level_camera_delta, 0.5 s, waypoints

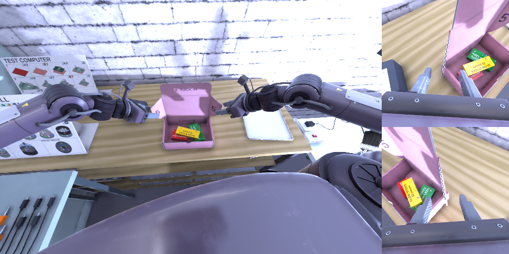R 142 431 389, -52 72 45, 66 0 75, 55. L -172 431 368, 45 72 52, 76 0 -66, 55. Base. Head -18 56. Camera 608, 0 83 56, 100 0 0

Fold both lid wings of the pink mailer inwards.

R533505522501461503500 L462505517501539497500 B500500500
